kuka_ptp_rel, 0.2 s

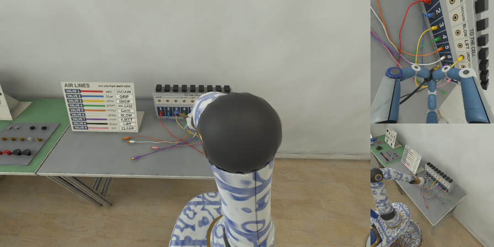R joints -63 16 -51 132 -38 -6 105, 541 109 1040, 68 7 -73, 51 -76 41, 9, tips 0 -14 133, 8 4 131, -12 7 133. Torso joints 571. Base. Head 0 48. Camera 18 150 1594, 67 0 -74, 0 -100 0

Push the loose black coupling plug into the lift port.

PTP_REL {A1 3.89, A2 9.23, A3 1.66, A4 -5.06, A5 8.27, A6 -4.50, A7 2.74}
GRIP(0.0)
